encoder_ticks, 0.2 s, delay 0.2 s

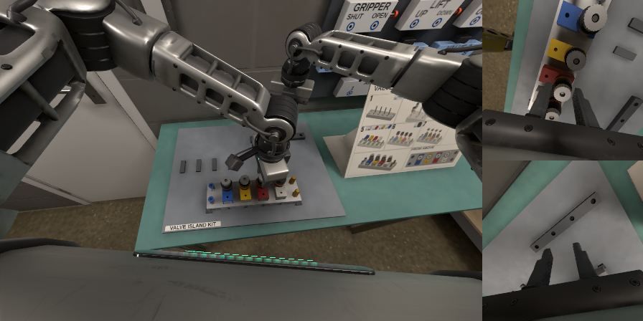R joints 83 22 -89 72 -95 87 68, 530 -106 964, 0 0 -100, -30 -95 0, 34. L joints 98 3 -113 106 -89 67 -152, 315 -43 933, 0 0 -100, 96 28 0, 35. Torso joints 470. Base. Head 4 57. Camera 110 5 1330, 54 4 -84, 7 -100 0
2996,2296,1034,2867,964,3034,2820,34,3158,2085,767,3257,1038,2806,316,35,470,0,0,2048,2091,2699

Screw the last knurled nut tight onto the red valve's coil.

2999,2296,1035,2868,965,3037,2820,34,3171,2080,761,3258,1049,2798,939,35,468,0,0,2048,2091,2699
